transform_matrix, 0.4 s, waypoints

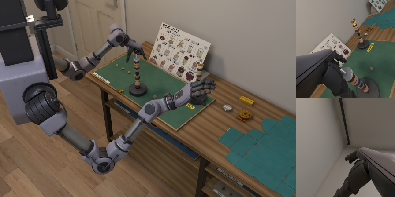R 684 -318 495, 92 -36 -18, 16 -9 98, 96, tips 15 -12 123, 26 105 124, 5 106 125, -16 106 122, -40 102 103. L 607 365 259, 0 -6 -100, -100 7 0, 70, tips 15 12 123, 26 -102 126, 5 -43 74, -11 -40 66, -27 -38 59. Base. Camera 94 -1194 1369, 26 71 -66, 93 -36 -1
right matrix: 0.368 0.164 0.915 0.684 0.930 -0.087 -0.358 -0.318 0.020 0.983 -0.184 0.495; gripper: 0.096; thumb: 0.015 -0.012 0.123; index: 0.026 0.105 0.124; middle: 0.005 0.106 0.125; ring: -0.016 0.106 0.122; little: -0.040 0.102 0.103
left matrix: -0.070 -0.998 -0.001 0.607 -0.995 0.070 -0.065 0.365 0.065 -0.004 -0.998 0.259; gripper: 0.070; thumb: 0.015 0.012 0.123; index: 0.026 -0.102 0.126; middle: 0.005 -0.043 0.074; ring: -0.011 -0.040 0.066; little: -0.027 -0.038 0.059
base: 0.000 0.000 0.000

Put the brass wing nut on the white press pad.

right matrix: 0.368 0.164 0.915 0.684 0.930 -0.087 -0.358 -0.318 0.021 0.983 -0.184 0.495
left matrix: -0.043 -0.999 0.000 0.616 -0.997 0.043 -0.065 0.407 0.065 -0.003 -0.998 0.266; gripper: 0.050; thumb: 0.015 -0.003 0.125; index: 0.024 -0.089 0.126; ring: -0.011 -0.040 0.067; little: -0.027 -0.037 0.059
